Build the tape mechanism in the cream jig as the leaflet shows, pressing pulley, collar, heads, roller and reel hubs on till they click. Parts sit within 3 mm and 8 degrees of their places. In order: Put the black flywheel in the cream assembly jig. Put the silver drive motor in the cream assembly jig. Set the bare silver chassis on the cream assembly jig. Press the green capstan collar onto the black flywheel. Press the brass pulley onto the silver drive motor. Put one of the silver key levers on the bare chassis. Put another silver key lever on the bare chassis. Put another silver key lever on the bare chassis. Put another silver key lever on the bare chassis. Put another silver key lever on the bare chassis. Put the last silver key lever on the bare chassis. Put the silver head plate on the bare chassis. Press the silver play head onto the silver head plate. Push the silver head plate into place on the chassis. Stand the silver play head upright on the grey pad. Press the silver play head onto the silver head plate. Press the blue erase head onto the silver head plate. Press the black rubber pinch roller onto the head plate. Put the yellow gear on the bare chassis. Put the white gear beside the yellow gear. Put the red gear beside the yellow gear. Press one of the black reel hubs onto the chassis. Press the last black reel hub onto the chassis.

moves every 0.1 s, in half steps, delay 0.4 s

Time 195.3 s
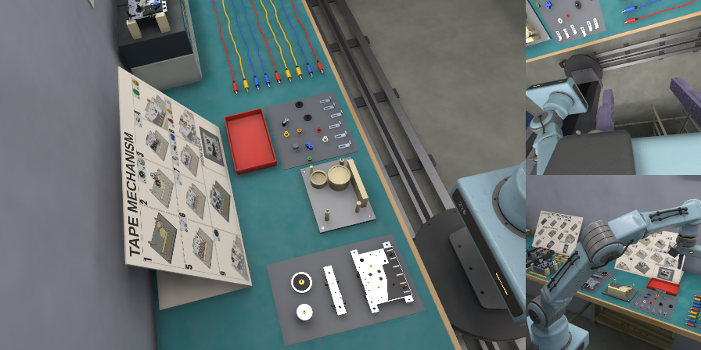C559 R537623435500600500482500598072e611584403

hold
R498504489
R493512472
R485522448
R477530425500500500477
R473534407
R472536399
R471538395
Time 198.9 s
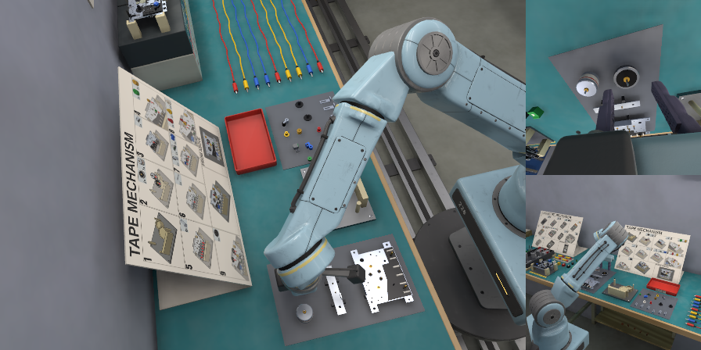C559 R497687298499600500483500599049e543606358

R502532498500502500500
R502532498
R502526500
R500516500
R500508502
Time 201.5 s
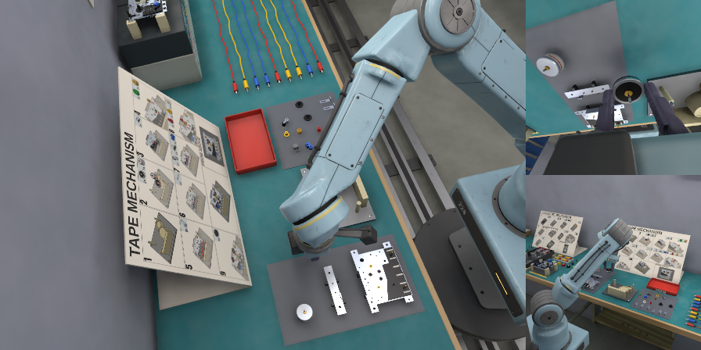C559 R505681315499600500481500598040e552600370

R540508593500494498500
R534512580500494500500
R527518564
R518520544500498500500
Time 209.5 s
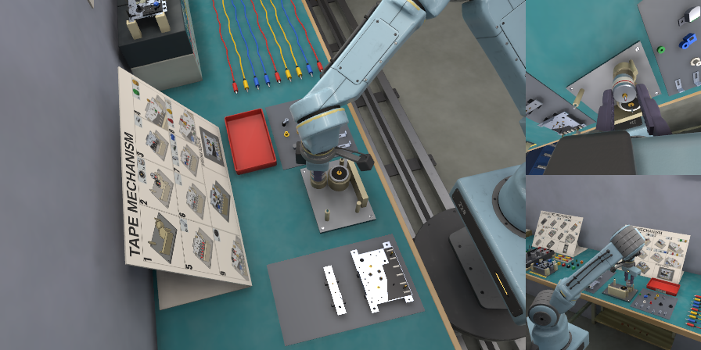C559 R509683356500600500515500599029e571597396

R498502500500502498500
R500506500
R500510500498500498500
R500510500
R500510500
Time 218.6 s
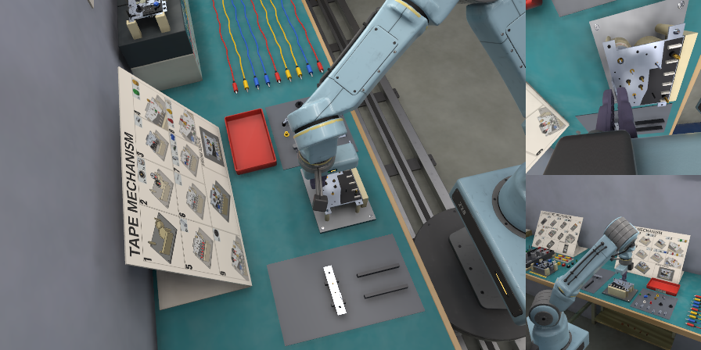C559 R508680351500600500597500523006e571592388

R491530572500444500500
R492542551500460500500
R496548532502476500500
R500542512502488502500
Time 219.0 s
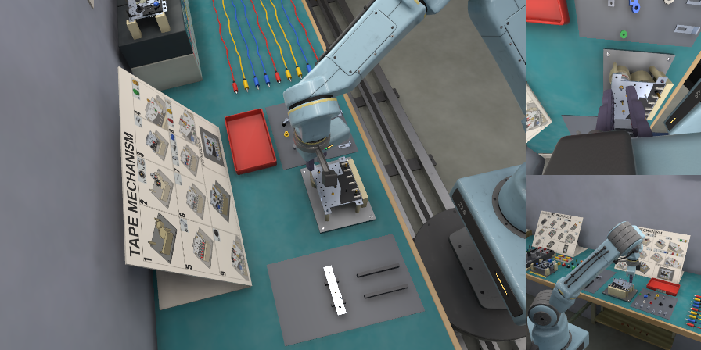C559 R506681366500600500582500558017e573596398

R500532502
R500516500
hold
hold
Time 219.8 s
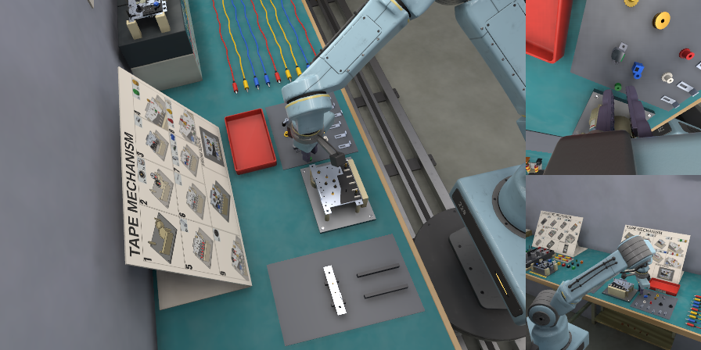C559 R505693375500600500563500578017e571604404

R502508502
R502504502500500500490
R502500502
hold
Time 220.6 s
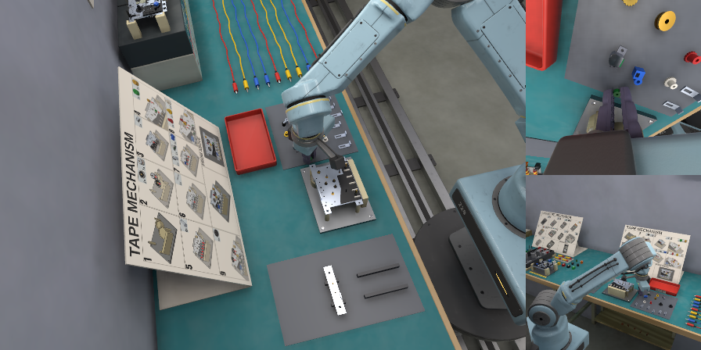C559 R505696376500600501564499577009e570606405

R502480500
R502460498500496500500
R512444488500482500500
R523438474500464500500
R536448462500444500500
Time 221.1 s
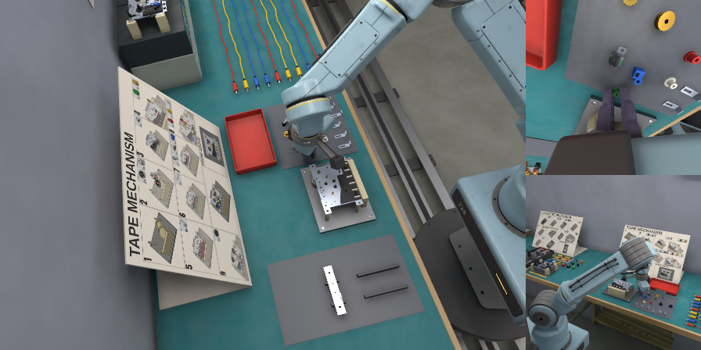C559 R505696376500600501564499577009e570605405

R544462451500428500500
R548476448500424500500
R546486450500426500500
R536498460498440500500
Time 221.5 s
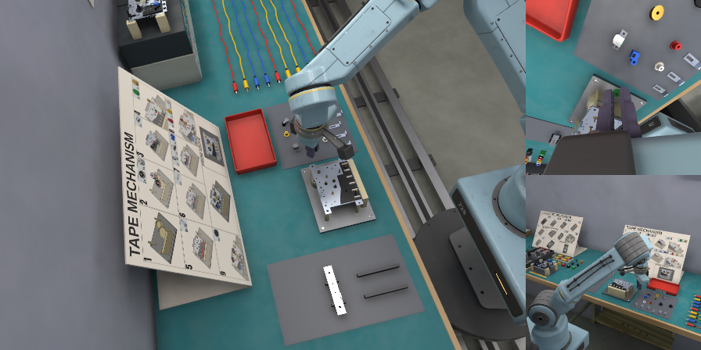C559 R508685373500600501552499585009e575599403

R523506474498460500500
R512506488500480498500
hold
R500500498500500500500
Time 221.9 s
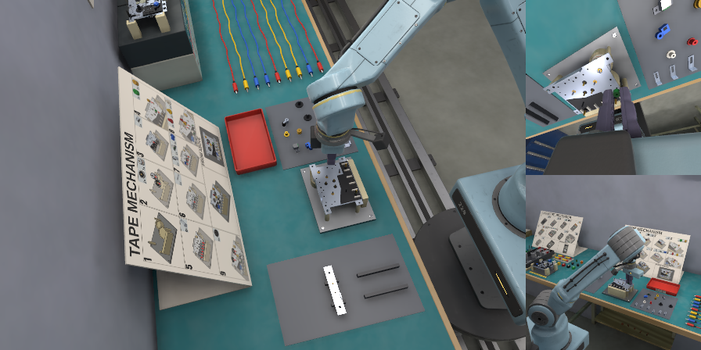C559 R518679362500600501499499600009e581594401

hold
hold
R500502500
R500506500
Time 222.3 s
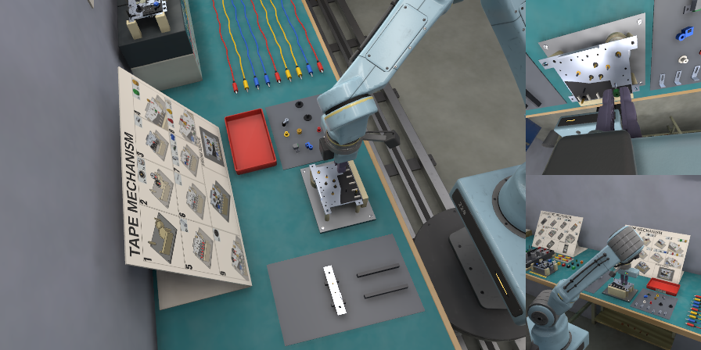C559 R521680359500600501480499598009e581594401

R500510500500500502500
R500512500
R500508500
hold
hold
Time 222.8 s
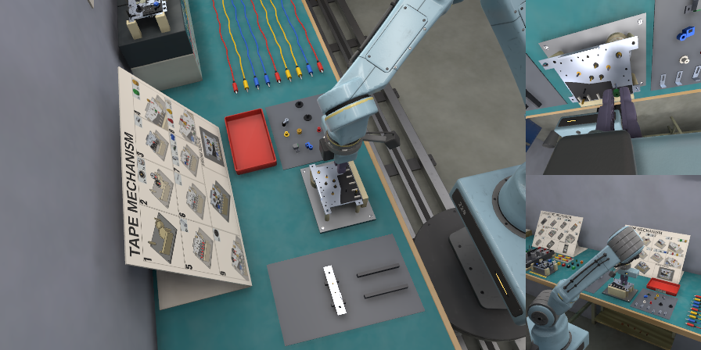C559 R521680358500600500481500598009e581594402

R500504500
R500508500
R500510500
R500510500
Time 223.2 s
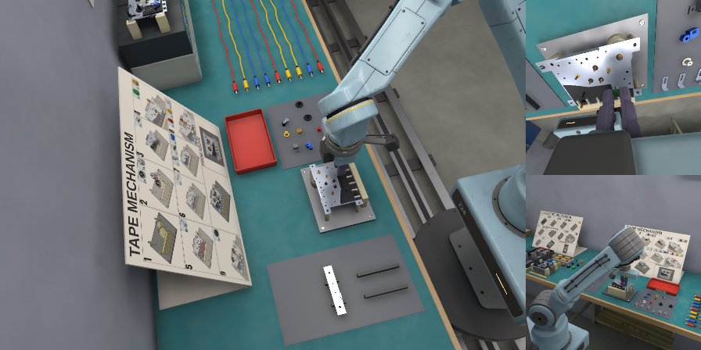C559 R521682358499600500481500598009e580595402

R500510500
R500510500
hold
hold
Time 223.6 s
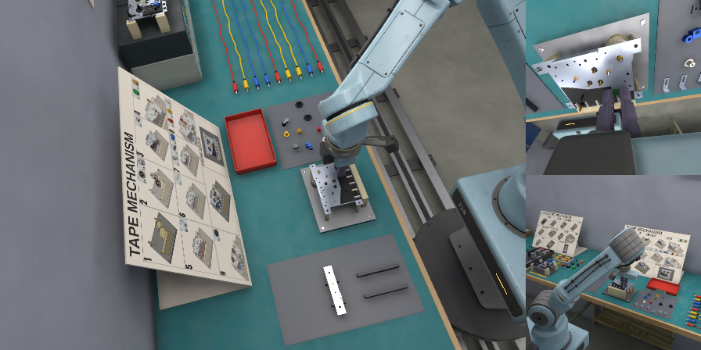C559 R521684358499600500481500598009e580596402

R500504500
R500502500
R500498500
R500496500
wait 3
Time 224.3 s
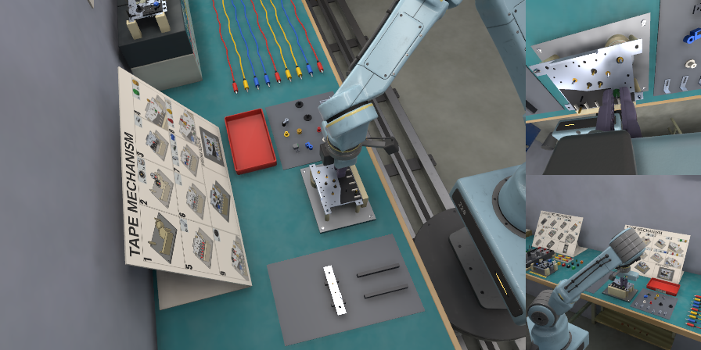C559 R521684358499600501481499598009e579596402

hold
R498502500
hold
R500502500500500500504
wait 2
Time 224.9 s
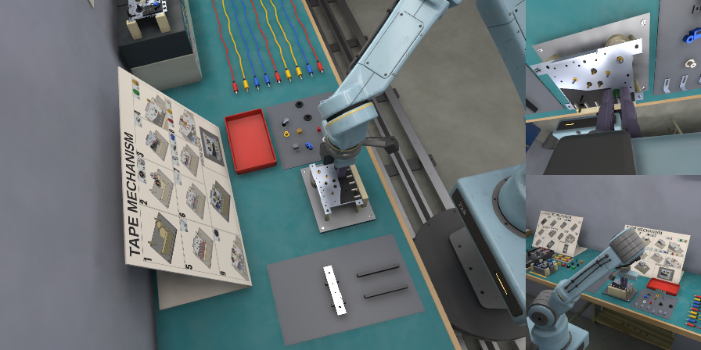C559 R521684358499600500481500598009e579596402

R500498500
R500492500
R500478502
R496470509
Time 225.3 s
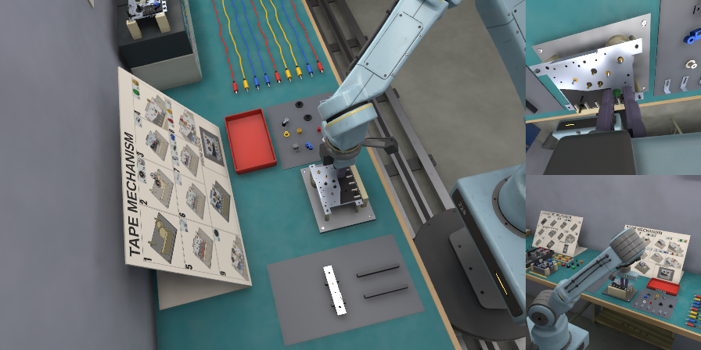C559 R521684358499600500481500598013e579596402

R481480537
R463496566500500498506
R456510585
R452520591
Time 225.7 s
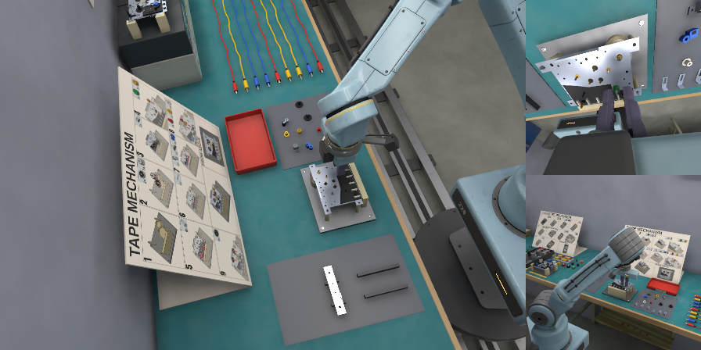C559 R521680359499600500481499598013e581594402

R449528596
R452534591500502500500
R462536574
R469538559
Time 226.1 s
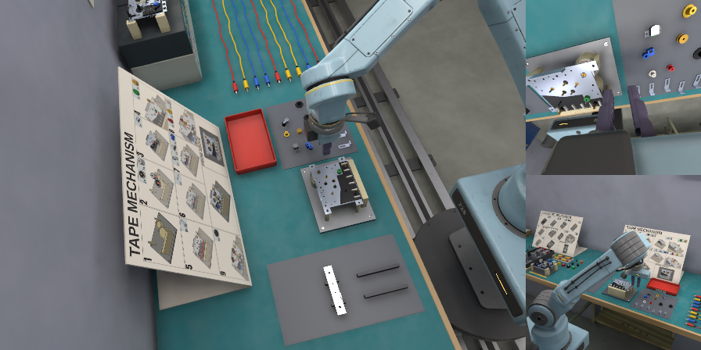C559 R513681373500600500481500598019e581597405

R479534537
R488528518
R497516507
hold
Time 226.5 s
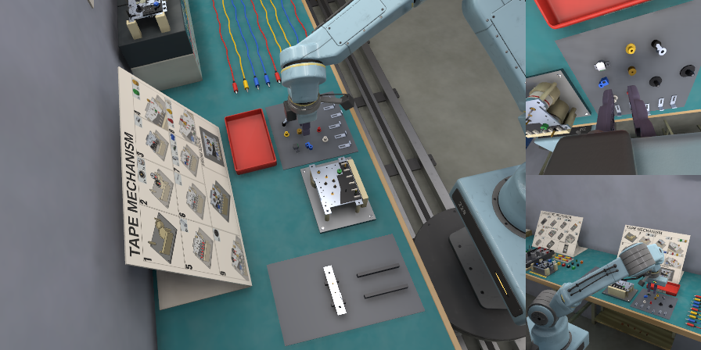C559 R504688391500600500482500598019e578607411

R500500500
hold
hold
R500504500
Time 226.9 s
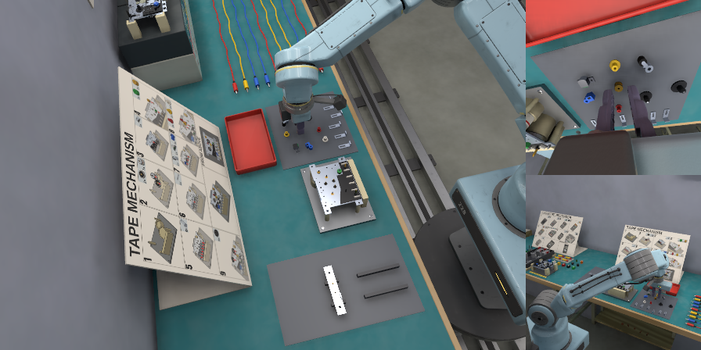C559 R502693395500600500482500598019e575612413

R498510500500502500500
R498514500
R500514500
R502510502
R499504504
hold
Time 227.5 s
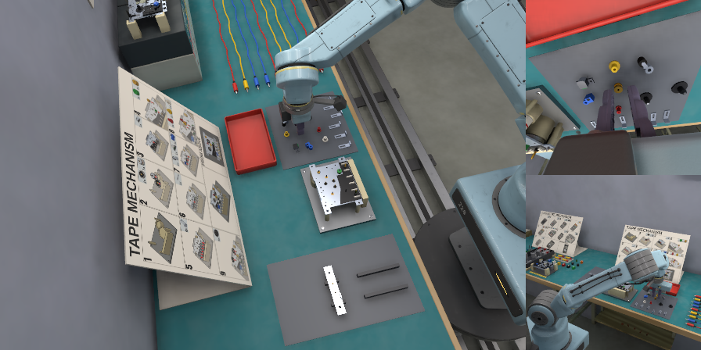C559 R502694395500600500482500598019e575612414

hold
R500500500500500500488
hold
hold
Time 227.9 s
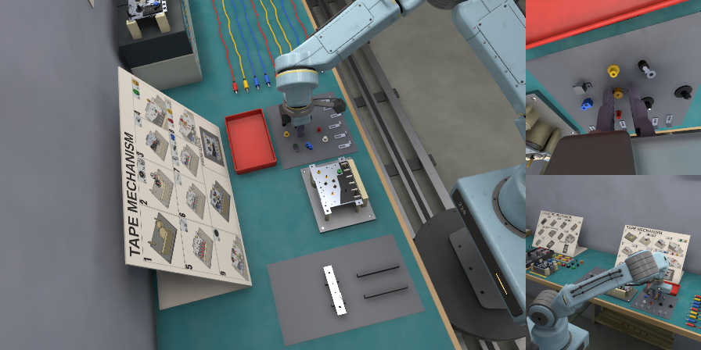C559 R502696396500600500482500598019e574613414

hold
hold
hold
R500498500
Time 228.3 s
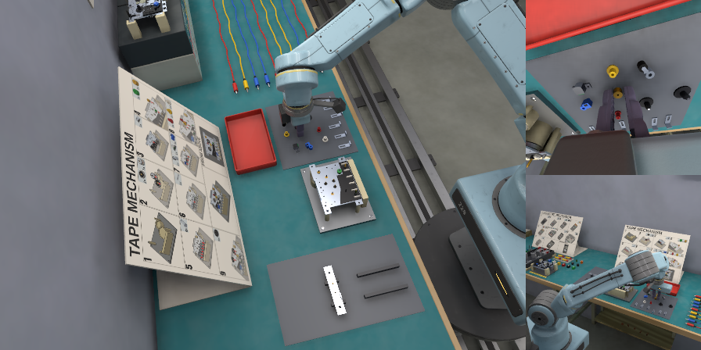C559 R502696396500600500482500598011e574613414

R500484500
R501470494
R507462471500502500500
R515460444
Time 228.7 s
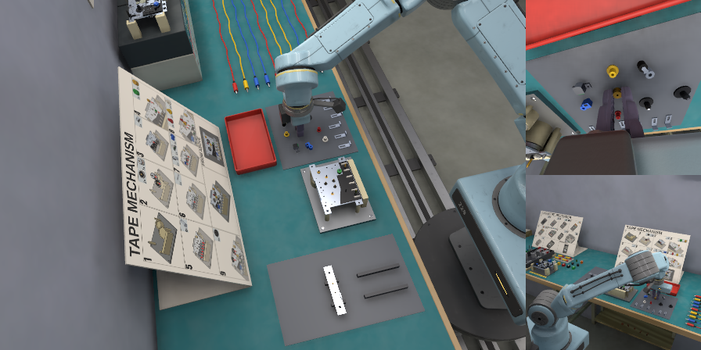C559 R502696396500600500482500598011e574613414

R519462422500504500500
R521464410500506500500
R522468406
R523474411500504498500
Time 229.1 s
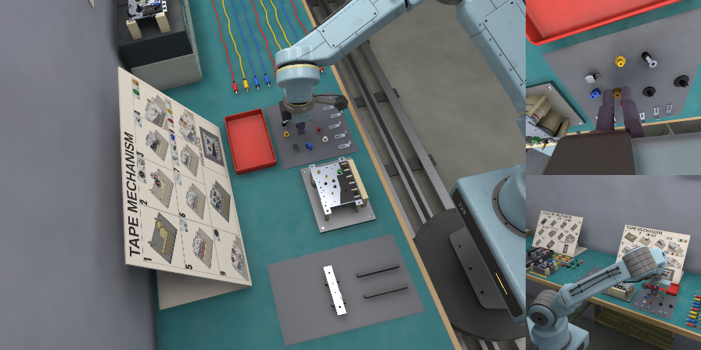C559 R503689390500600500483500599011e576608411

R521482422498504498500
R516490436498504500500
R510498455
R507504471
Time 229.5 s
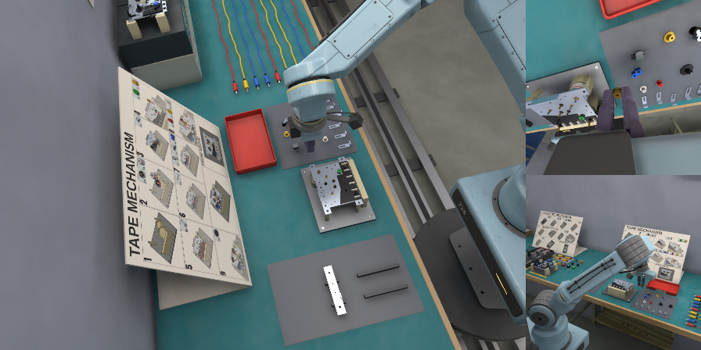C559 R507682373500600501486499599011e576602406

R503504486
R501502494
hold
hold
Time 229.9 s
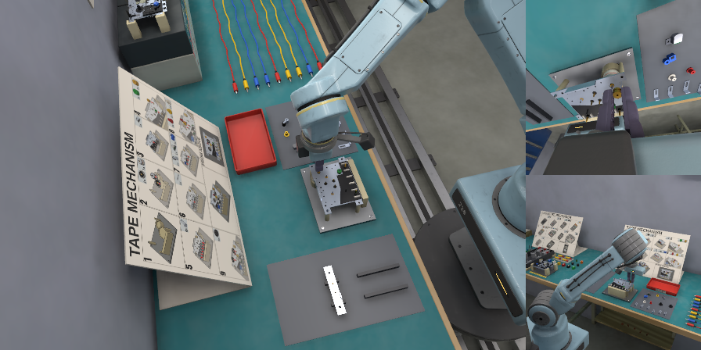C559 R510681360500600500489500599011e574598400

R500502502
R500506502500502498500
R498510500
R498512498
R500508500
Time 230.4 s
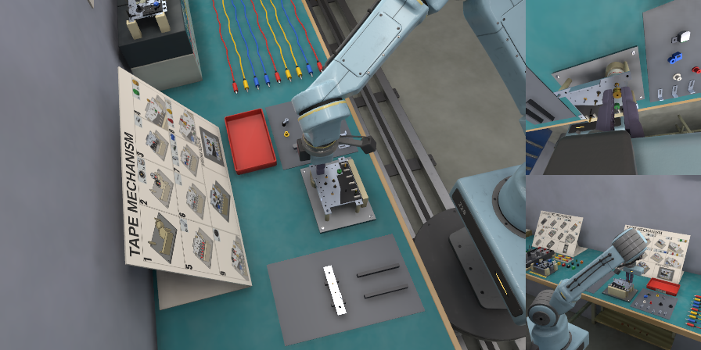C559 R510681359500600500489500599011e573598400

hold
hold
hold
R500504500
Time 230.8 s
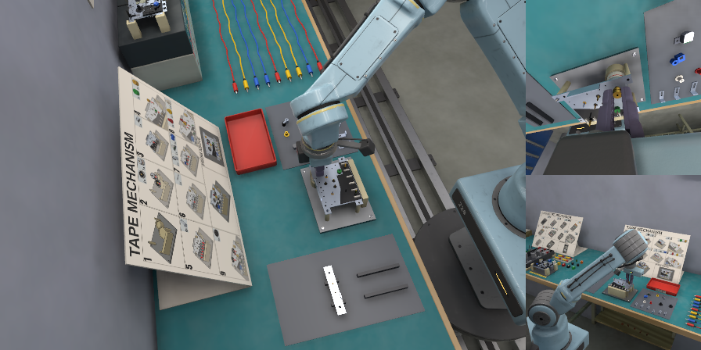C559 R510683359501600500490500599011e572599400

R500506500
R500508500
R500508500
R500508500
hold
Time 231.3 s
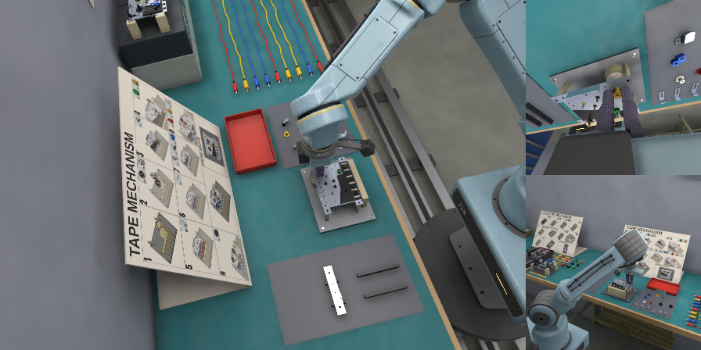C559 R510684359501600500490500599011e572600400

R500506500
R500502500
R500500500
R500496500
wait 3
R500502500
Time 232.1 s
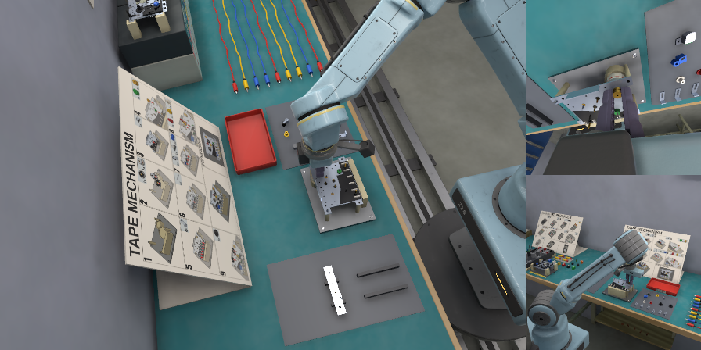C559 R510684359501600500490500599011e572600400

hold
R500502500
R500500500500500500515
R500500500500500500504
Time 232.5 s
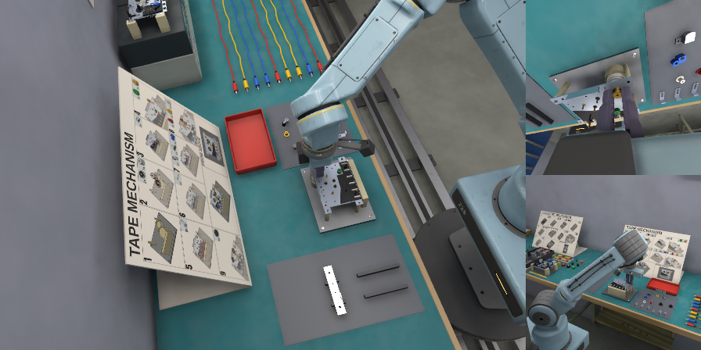C559 R510684359501600500490500599011e572600400

hold
R500498500
R500494500
R502482500
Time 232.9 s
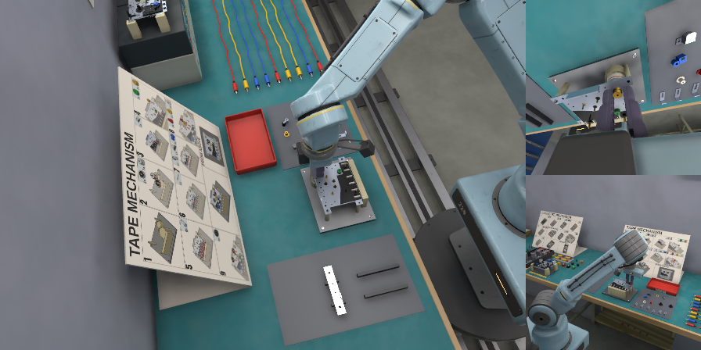C559 R510684359501600500490500599018e572600400

R504472503500506500500
R510474512500522500500
R516486521500538500494
R524494533500554500500
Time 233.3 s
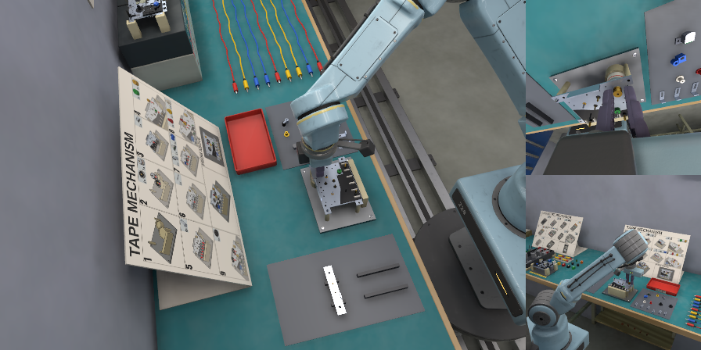C559 R510682359501600500490500599015e573599400

R530500538500564500500
R533504543500570500500
R533508543500572500500
R533512543502570500500
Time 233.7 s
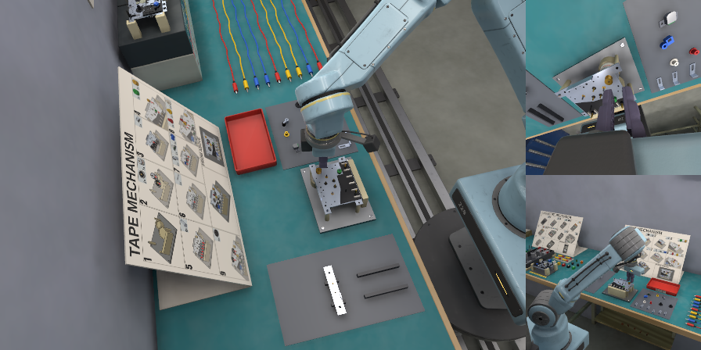C559 R513678362501600500511500599008e576596400

R533516543502572500500
R533522541500570500500
R533528543500570500500
R530534538500562500500
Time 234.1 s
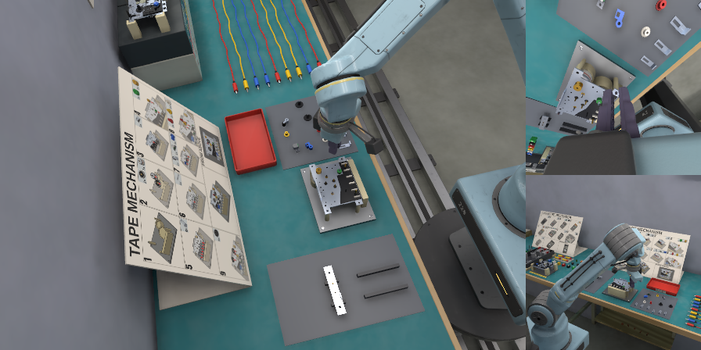C559 R520680371500600500560500580008e585592401

R523540531500552500500
R514538521500534500500
R508530510500518500500
R504518503
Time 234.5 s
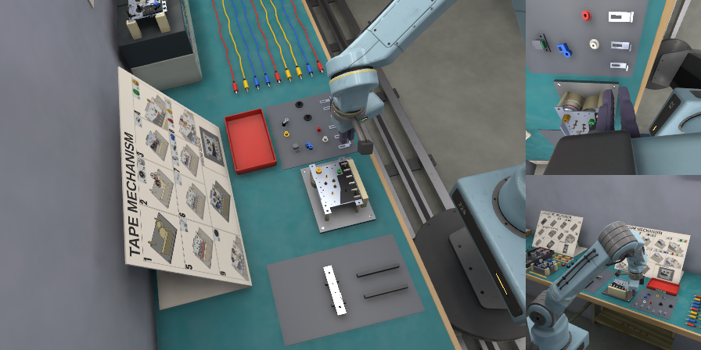C559 R527685381500600501592500540008e591589401

hold
hold
hold
R498504500
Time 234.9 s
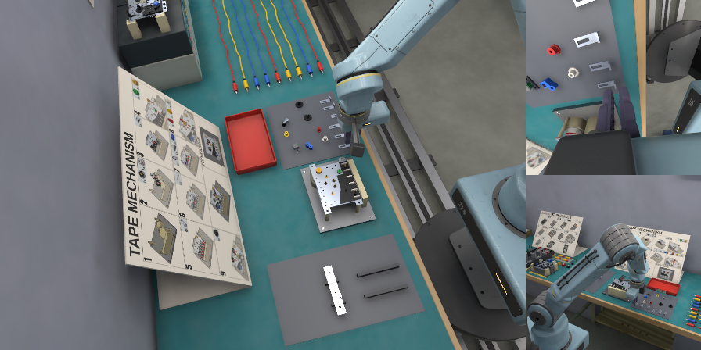C559 R530692384500600500598500518008e591590403

R498508500
R500512500
R502514500
R502510500
R504504501500500500492
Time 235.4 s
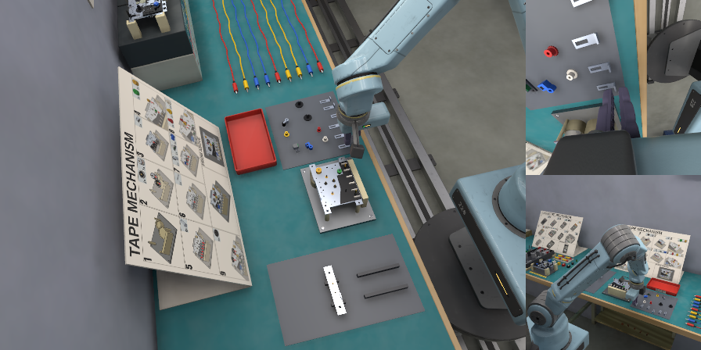C559 R530693384500600500598500518008e590591403

hold
hold
hold
hold
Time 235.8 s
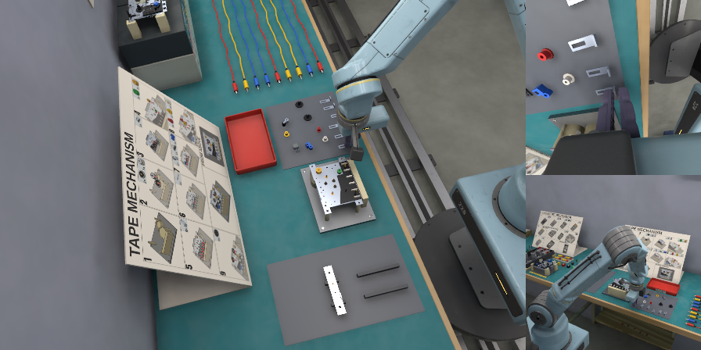C559 R530695384500600500598500519008e589592404

hold
R500496500
R500480500
R501462494
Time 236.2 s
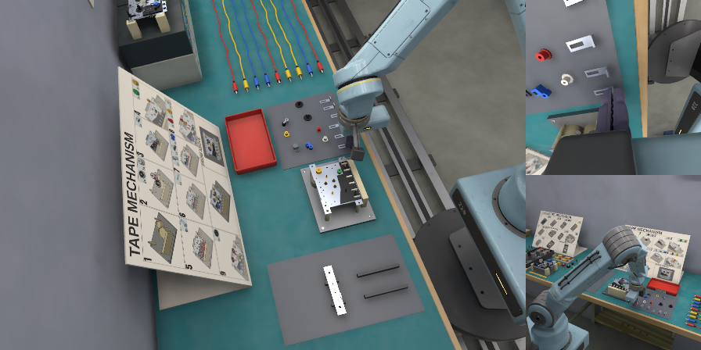C559 R531695384500600500598500518001e590592404

R503442472
R502432445
R505436420
R506448401
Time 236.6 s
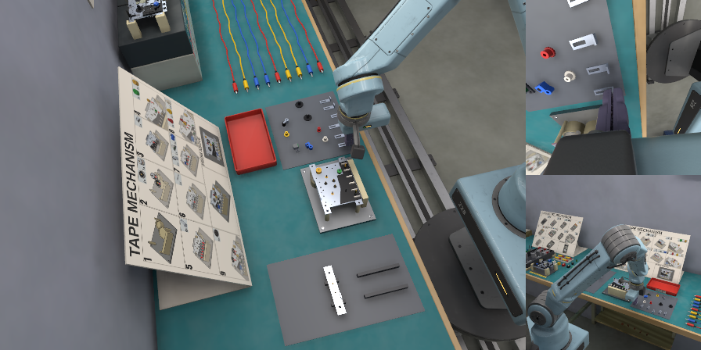C559 R531693384500600500598500518001e590591404

R506462391500498500500
R506478391
R506500401
R504520423
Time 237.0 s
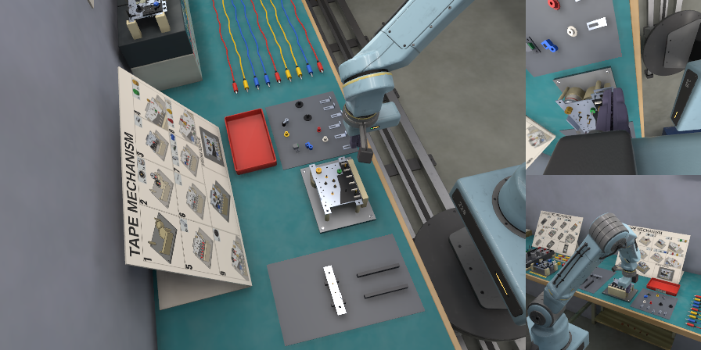C559 R531679371500600501598500518001e595583395

R503532454
R500532478
R499520494
hold
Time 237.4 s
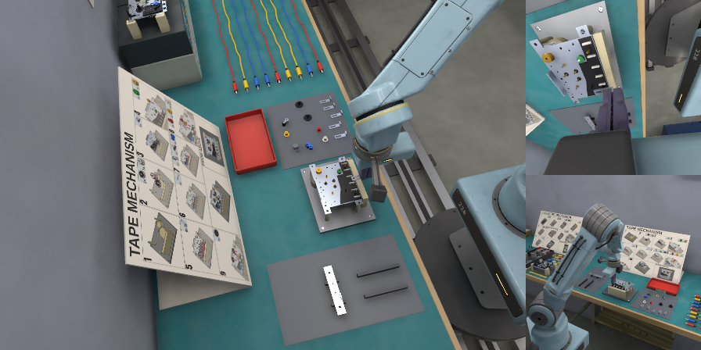C559 R533676349500600501598500519001e591578384

hold
hold
R500504500
R502506498
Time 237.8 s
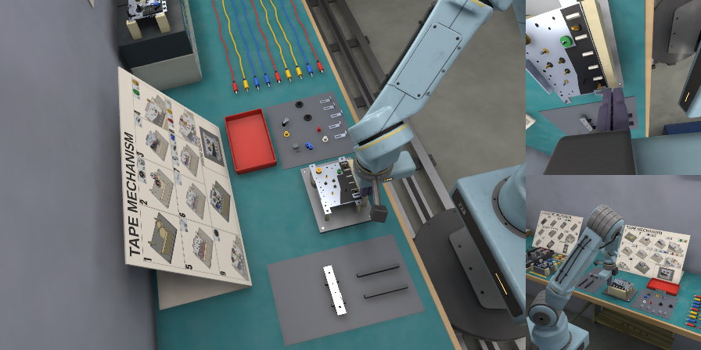C559 R533681344500600500598500519001e584580382

R500508500
R500506502
R500506502
R500506500
hold
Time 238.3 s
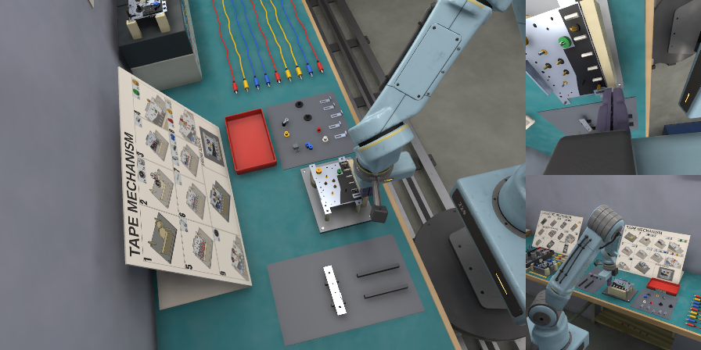C559 R533682344500600501598500519001e584580382

hold
R500500500500500500514
R500500500500500500503
hold
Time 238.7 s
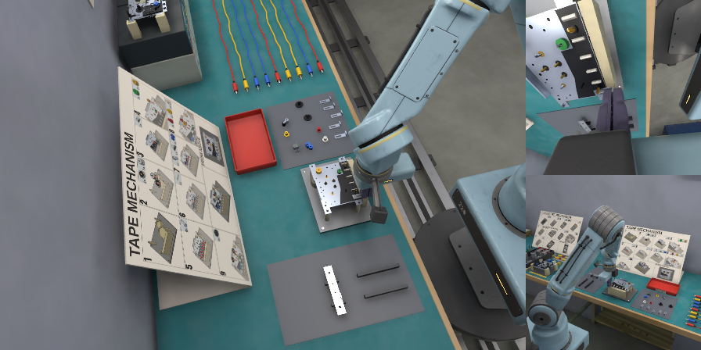C559 R533683344500600501598500519001e583581382

R500498500
R498494500
R498480502
R499470508
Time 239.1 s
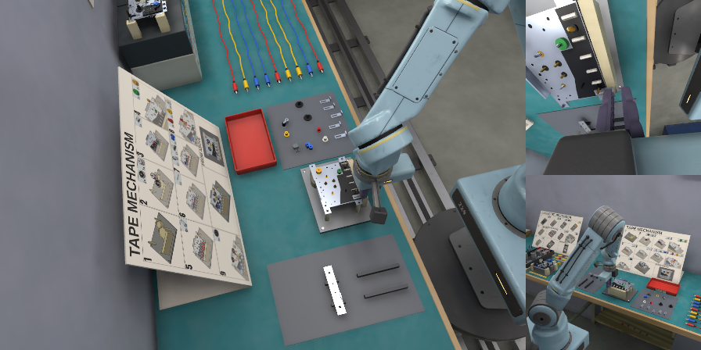C559 R533683344500600501598500519011e583581382

R498472534
R494482564
R492496588
R491512602
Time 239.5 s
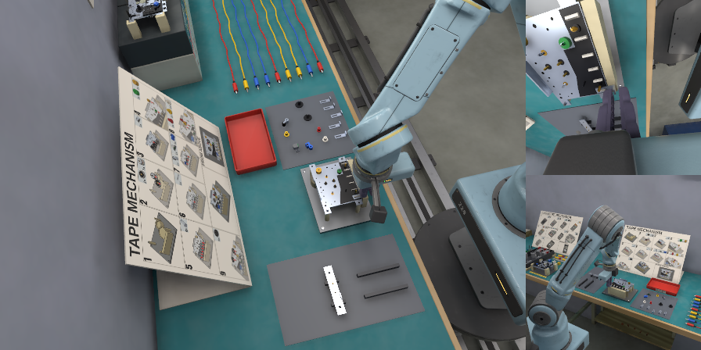C559 R532682344500600501598500519008e584580382

R491522602500502500500
R491528602
R489532600
R491534590
